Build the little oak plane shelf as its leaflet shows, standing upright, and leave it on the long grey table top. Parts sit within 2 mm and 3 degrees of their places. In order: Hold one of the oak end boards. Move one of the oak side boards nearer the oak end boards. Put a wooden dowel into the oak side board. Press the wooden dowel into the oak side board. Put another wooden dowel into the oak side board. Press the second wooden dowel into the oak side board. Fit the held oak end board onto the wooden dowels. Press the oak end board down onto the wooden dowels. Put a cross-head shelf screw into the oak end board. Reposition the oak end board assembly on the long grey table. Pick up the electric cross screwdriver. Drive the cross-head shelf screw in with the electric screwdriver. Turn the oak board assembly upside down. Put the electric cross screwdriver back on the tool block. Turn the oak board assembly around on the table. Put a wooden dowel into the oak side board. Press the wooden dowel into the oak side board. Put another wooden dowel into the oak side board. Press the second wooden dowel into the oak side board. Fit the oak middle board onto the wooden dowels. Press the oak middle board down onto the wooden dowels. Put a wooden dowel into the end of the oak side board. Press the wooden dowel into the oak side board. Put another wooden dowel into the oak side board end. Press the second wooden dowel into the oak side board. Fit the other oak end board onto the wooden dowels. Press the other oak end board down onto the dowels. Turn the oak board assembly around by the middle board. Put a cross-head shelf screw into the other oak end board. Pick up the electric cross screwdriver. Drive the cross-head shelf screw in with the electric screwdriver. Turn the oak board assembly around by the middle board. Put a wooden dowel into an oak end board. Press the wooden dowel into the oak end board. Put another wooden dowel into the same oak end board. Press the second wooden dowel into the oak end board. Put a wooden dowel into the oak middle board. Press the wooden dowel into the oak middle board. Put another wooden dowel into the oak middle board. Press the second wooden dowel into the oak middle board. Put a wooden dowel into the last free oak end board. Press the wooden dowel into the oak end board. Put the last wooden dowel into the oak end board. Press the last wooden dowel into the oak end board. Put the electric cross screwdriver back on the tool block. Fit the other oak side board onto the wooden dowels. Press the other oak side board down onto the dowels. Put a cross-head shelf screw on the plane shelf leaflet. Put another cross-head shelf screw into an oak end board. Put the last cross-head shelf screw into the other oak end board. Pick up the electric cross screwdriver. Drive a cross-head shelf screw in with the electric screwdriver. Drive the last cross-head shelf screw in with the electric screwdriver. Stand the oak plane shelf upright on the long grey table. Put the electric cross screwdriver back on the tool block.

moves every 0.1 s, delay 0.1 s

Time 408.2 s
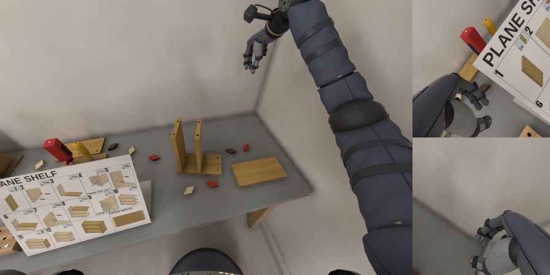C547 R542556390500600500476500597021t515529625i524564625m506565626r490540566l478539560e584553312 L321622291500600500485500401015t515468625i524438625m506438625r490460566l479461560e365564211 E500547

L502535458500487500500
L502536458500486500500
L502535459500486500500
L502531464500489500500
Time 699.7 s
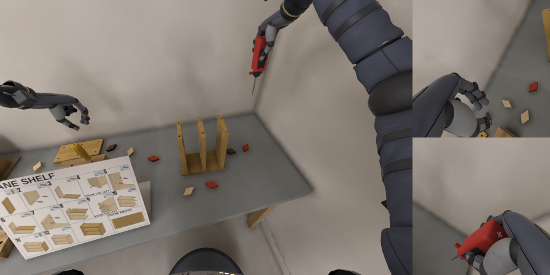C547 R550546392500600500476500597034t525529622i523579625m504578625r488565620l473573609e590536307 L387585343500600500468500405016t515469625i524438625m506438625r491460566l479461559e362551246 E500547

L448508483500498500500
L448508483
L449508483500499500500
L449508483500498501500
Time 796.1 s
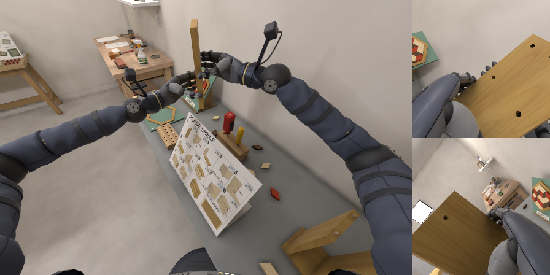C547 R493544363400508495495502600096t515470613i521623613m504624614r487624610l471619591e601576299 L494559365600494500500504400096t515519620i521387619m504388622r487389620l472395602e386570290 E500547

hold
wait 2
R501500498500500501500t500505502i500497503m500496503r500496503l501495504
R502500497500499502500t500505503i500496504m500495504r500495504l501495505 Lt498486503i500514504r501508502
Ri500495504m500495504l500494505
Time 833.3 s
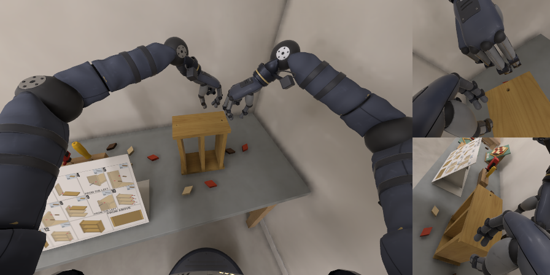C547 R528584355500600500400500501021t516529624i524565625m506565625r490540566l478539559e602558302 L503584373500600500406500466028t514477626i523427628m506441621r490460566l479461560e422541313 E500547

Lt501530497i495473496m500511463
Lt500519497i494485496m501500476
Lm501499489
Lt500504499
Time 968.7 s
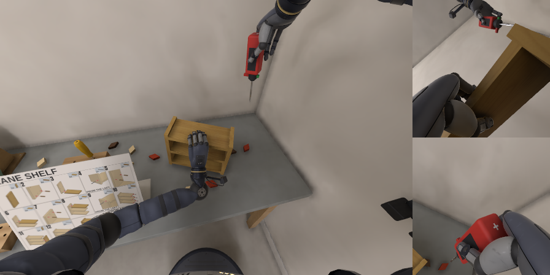C547 R541542371500600500496500600020t546533618i515572624m504565623r488561620l472568609e597504286 L493613357486500599485599497010t516472625i520446624m505447623r488447621l473447609e425623271 E500547

L492499496501500496500
L491500497501500495500
L491501498501500496500r500501500
L492501497502500496500t503465486i499510496
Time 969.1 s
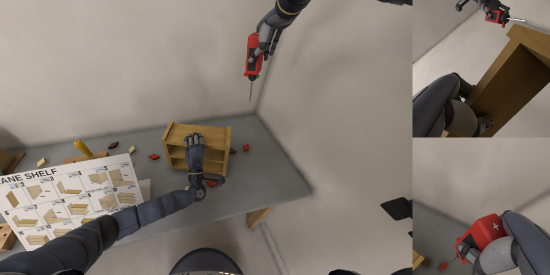C547 R541542371500600500496500600020t546533618i515572624m504565623r488561620l472568609e596504286 L489615356486501599492600498010t516472625i521446624m505446623r488448620l473447609e424624270 E500547

L493501497502500496500i499509496
L493502497501499496500r501503499
L492503497500499496500t504466486
L494503498500500497500
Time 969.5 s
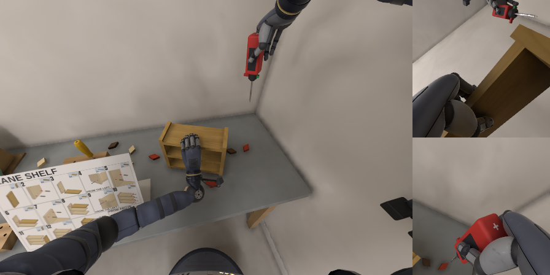C547 R541542371500600500496500600020t546533618i515572624m504565623r488561620l472568609e596504287 L486616356486499599497600500010t516471625i521446624m505445624r488446621l473446609e423624269 E500547

Lr500505498
L497503499t505465486i499511496m500505498
hold
Lt505465485i499512495m500506498r501507497
hold
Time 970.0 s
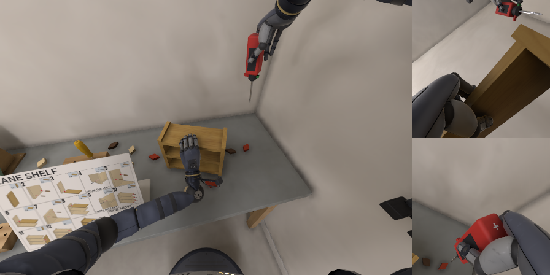C547 R541542371499600500496500600020t546533618i515572624m504565623r488561620l472568609e596504287 L485616356486499599499600501010t516470625i520445625m505444624r487445622l473445609e423624269 E500547

R498497499 Lt505468487i500511496m500505498l499503499
R498497498
R498497498 Lt505469488i500509496l499502499
Lt505470488r501506497
Lt504471489i499508497m500504498
hold
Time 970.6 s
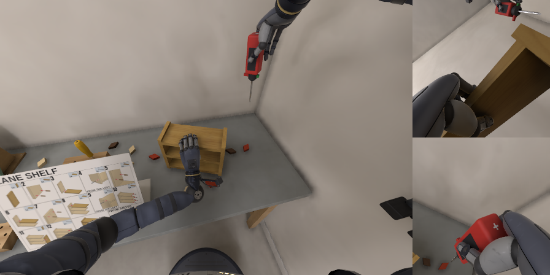C547 R541542371500600500496500600020t546533618i515572624m504565623r488561620l472568609e596504287 L485616356486499599499600501011t517470625i521444625m505444625r488445622l472445609e423624269 E500547

L498504499t502485496i500504499m500502499r500503499l500501500
Lt500501500i500501500m500501500r500501500l500501500
L498503499t500502500i500499500m500499500r500499500l500499500
Lt500502500i500498500m500498500r500498500l499497500
Lt500503500i500496500m500496500r500496500l499495500
Lt499505500i500492500m500491500r500493499l499489500
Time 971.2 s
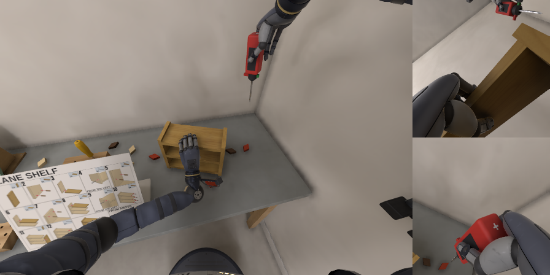C547 R541542371500600500496500600020t546533618i515572624m504565623r488561620l472568609e596504287 L485616356486499599500600501015t517472625i521442625m505442625r487443622l473443609e423624269 E500547

Lt499511499i500482499m500483499r500481499l500485500
Lt499508499i500485500m500486500r500484499
Li500491500r500490500l500490500
Lt499501500
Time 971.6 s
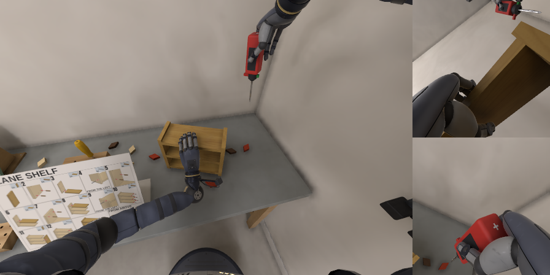C547 R541542371500600500496500600020t546533618i515572624m504565623r488561620l472568609e596504287 L485617356486500599500600500040t516481625i521426625m504427624r487426621l472428610e423624269 E500547

Lt499499500
Lr500501500
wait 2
L502500487
L503500474
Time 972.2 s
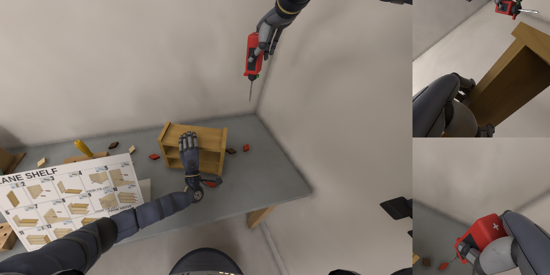C547 R541542371500600500496500600020t546533618i515572624m504565623r488561620l472568609e596504287 L485617356486500599500600500042t515481624i521425625m504425625r487424621l472423610e423624269 E500547

L504500465
L505499462
L505499465
L504500473
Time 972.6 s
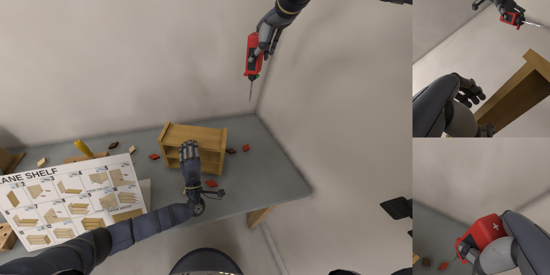C547 R541542371500600500496500600020t546533618i515572624m504565623r488561620l472568609e596504287 L487617342486500599500600500042t515481624i521425625m504425625r487425621l472423610e421627262 E500547

L502500486
L500500496
hold
L500500500
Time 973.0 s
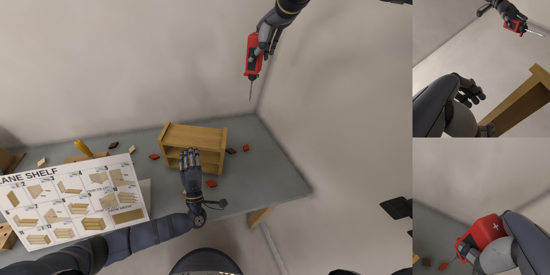C547 R541542371500600500496500600020t546533618i515572624m504565623r488561620l472568609e596504287 L488617335486500599500600500042t515481624i521425625m504425625r487425621l472423610e420628258 E500547

hold
hold
L499483500498501500500
L497465500495502499500
L495454500493502499500
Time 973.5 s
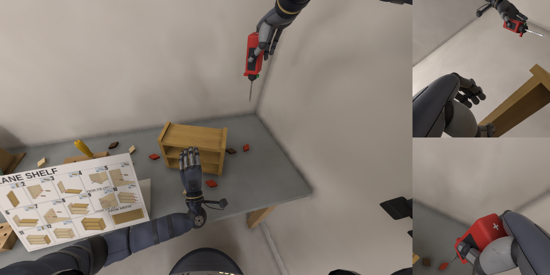C547 R541542371500600500496500600020t546533618i515572624m504565623r488561620l472568609e596504287 L488614335486501599500600499042t515481624i521425625m504425625r487425621l472423610e419627258 E500547

L495449501493502499500
L493448505493503499500e491493509
L490450510493503499500e491491514
L486452516494503500500e492489518
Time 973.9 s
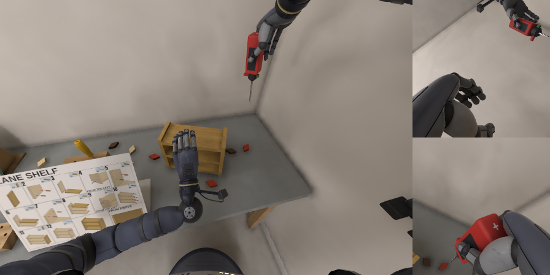C547 R541542371500600500496500600020t546533618i515572624m504565623r488561620l472568609e596504287 L485593336490513599501599487042t515481624i521425625m504425625r487425621l472423610e415625260 E500547

L483456522494503500500e491487522
L481460527495503499500e489484524
L479463530496503499500e488480525
L478465532496502500500e486477526
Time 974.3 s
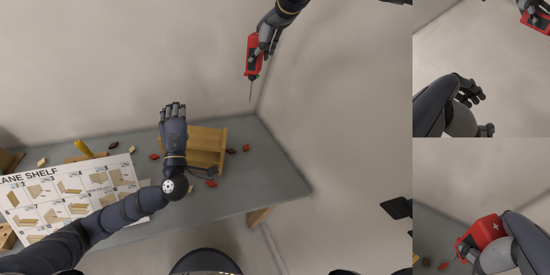C547 R541542371500600500496500600020t546533618i515572624m504565623r488561620l472568609e596504287 L479574346494522597501597478042t515481624i521425625m504425625r487425621l472423610e411619269 E500547

L478466532495502500500e485474526
L478466533495502500500e485472524
L478467533496502500500e486471522
L480471529496502499500e487473519
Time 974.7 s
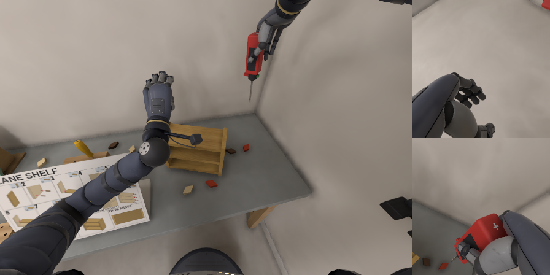C547 R541542371500600500496500600020t546533618i515572624m504565623r488561620l472568609e596504287 L469559360498529596500596471042t515481624i521425625m504425625r487425621l472423610e404608280 E500547

L484476522496502499500
L491486512
hold
hold
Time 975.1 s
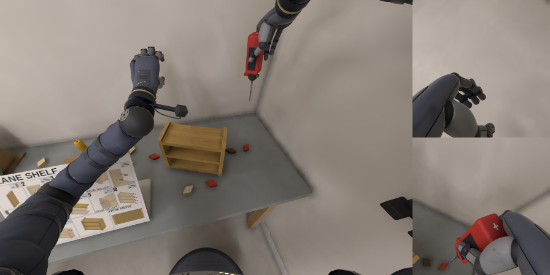C547 R541542371500600500496500600020t546533618i515572624m504565623r488561620l472568609e596504287 L463549370501534594500594466042t515481624i521425625m504425625r487425621l472423610e400599287 E500547

L500501500
hold
Le490486503
Le481472506
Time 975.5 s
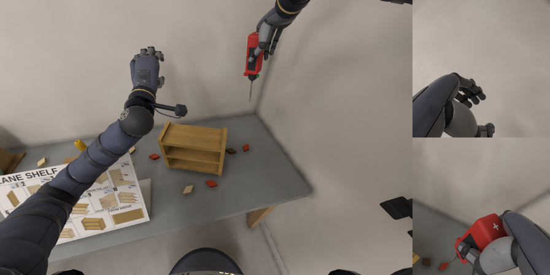C547 R541542371500600500496500600020t546533618i515571624m504565623r488561620l472568609e596504287 L463549370501534594500594466042t515481624i521425625m504425625r487425621l472423610e400599287 E500547

Le480467506
Le482467505
L500499499e484466505
Le487466505
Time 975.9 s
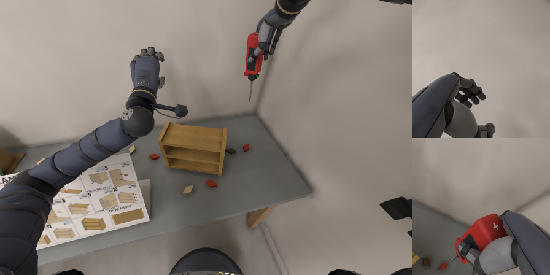C547 R541542371500600500496500600020t546533618i515571624m504565623r488561620l472568609e596504287 L463549370500534594500594466042t515481624i521425625m504425625r487425621l472423610e392586289 E500547

Le488467504
Le491468504
Le494468504
Le496472503
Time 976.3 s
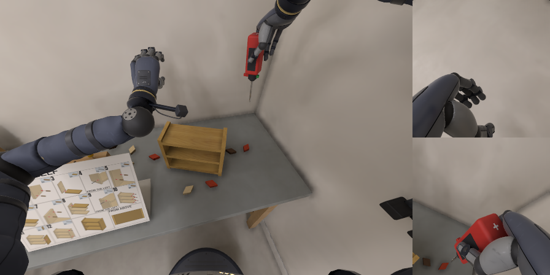C547 R541542371500600500496500600020t546533618i515571624m504565623r488561620l472568609e596504287 L463549370501534594500594466042t515481624i521425625m504425625r487425621l472423610e387571291 E500547

L500500499
hold
hold
hold
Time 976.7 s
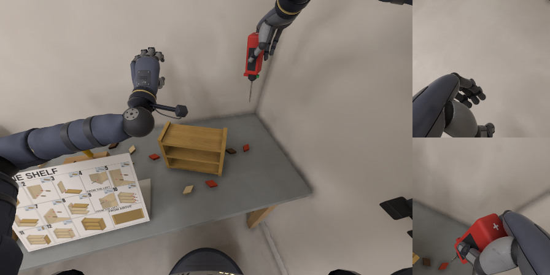C547 R541542371500600500496500600020t546533618i515571624m504565623r488561620l472568609e596504287 L463549370501534594500594466042t515481624i521425625m504425625r487425621l472423610e386565292 E500547

B502500501
B511500505
B525500511
B538501519
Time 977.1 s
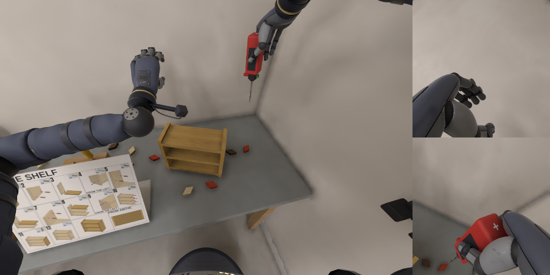C547 R541541371500600501496499600020t546533618i515571624m504565623r488561620l472568609e596504287 L463549370501533594500594467042t515481624i521425625m504425625r487425621l472423610e386565292 E500547

B548501525
R497502507 L497504507 B553502526
L497501502 B555502526
B552502524
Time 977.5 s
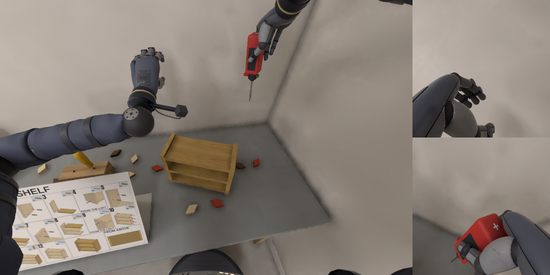C547 R541542371499600500496500600020t546533618i515571624m504565623r488561620l472568609e597504282 L463550370500534594500594466042t515481624i521425625m504425625r487425621l472423610e386565289 E500547

B544502519
B533501514
R501497496 L501498496 B520501507
B507501504
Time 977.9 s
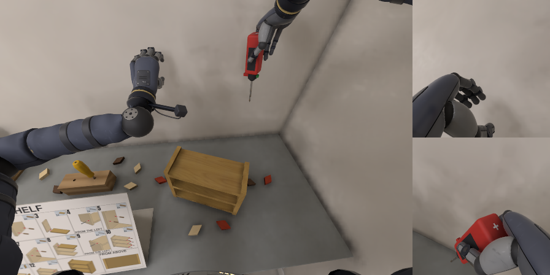C547 R541542371500600500496500600020t546533618i515571624m504565623r488561620l472568609e597504284 L463550370501534594500594466042t515481624i521425625m504425625r487425621l472423610e386565289 E500547

B500501506
B499501513
B500501523
B500501533
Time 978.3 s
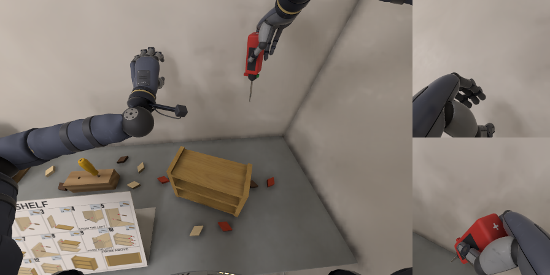C547 R541541371499600501496499600020t546533618i515571624m504565623r488561620l472568609e597504287 L463549370501533594500594467042t515481624i521425625m504425625r487425621l472423610e386565294 E500547

R497501504 B500501541
L497500500 B500501549
R498497497 B500501555
R498497496 B500501562
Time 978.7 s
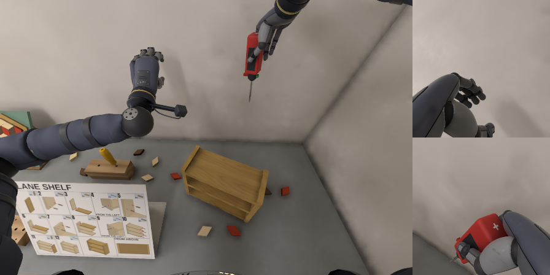C547 R541542371499600500496500600020t546533618i515571624m504565623r488561620l472568609e598504284 L462549370500534594500594466042t515481624i521425625m504425625r487425621l472423610e387565293 E500547

B500501567
L499500500500499500500 B500501572
R499499501 B500501575
B500501578
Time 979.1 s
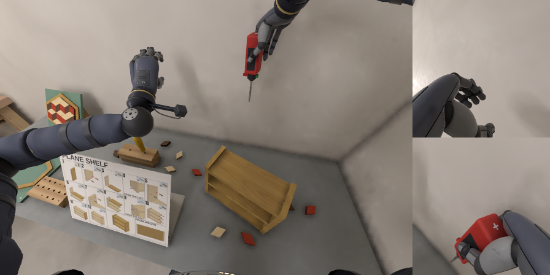C547 R540542371500600500496500600020t546533618i515571624m504565623r488561620l472568609e598504284 L462549370500534594500594466042t515481624i521425625m504425625r487425621l472423610e387565294 E500547

B499501580
B499501580
B500501580
B500501579
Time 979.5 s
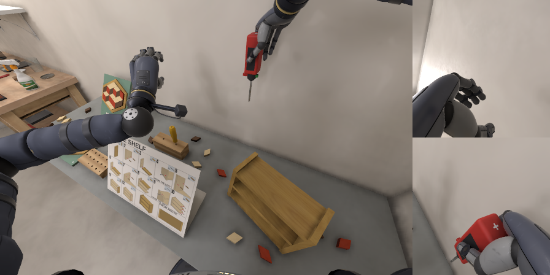C547 R540542371500600500496500600020t546533618i515571624m504565623r488561620l472568609e598504284 L462549370500534594501594466042t515481624i521425625m504425625r487425621l472423610e388565295 E500547

B499501576
B499501572
B500501568
B500501563
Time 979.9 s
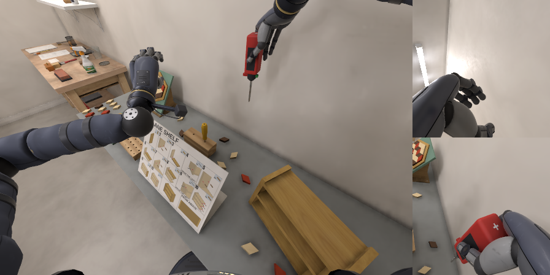C547 R540542371500600500496500600020t546533618i515571624m504565623r488561620l472568609e598504284 L462549370500534594501594466042t515481624i521425625m504425625r487425621l472423610e388565294 E500547

B499501557
L501500500 B499501550
R502499498 Le500495501 B500501542
L502499499 B500501534
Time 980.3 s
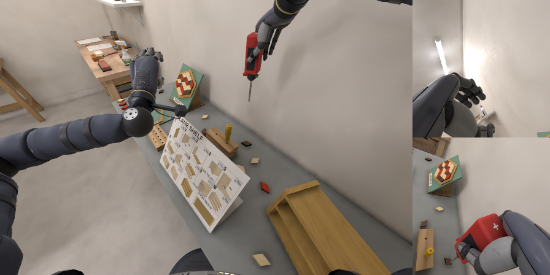C547 R540542371500600500496500600020t546533618i515571624m504565623r488561620l472568609e597504285 L462549370500534594501594466042t515481624i521425625m504425625r487425621l472423610e387565293 E500547

B499501525
B499501517
R503498499 L502500499500501500500 B499501509
R502498499
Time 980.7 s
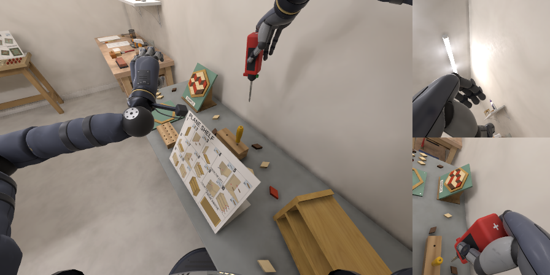C547 R541542371500600500496500600020t546533618i515571624m504565623r488561620l472568609e597504287 L463549370500534594500594466042t515481624i521425625m504425625r487425621l472423610e386563292 E500547

hold
hold
hold
hold
R498507504500494501500 B500500500
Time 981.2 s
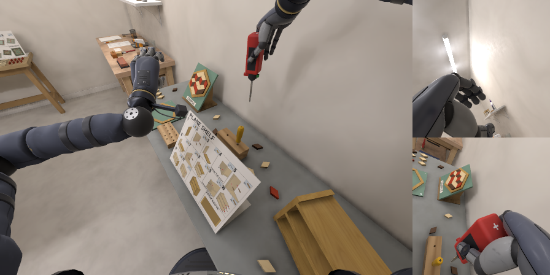C547 R541542371500600500496500600020t546533618i515571624m504565623r488561620l472568609e596504287 L463549370501534594500594466042t515481624i521425625m504425625r487425621l472423610e385563292 E500547

R496517510500488502500
R496524515500484502500
R496526517500482502500
R495526516500482503500
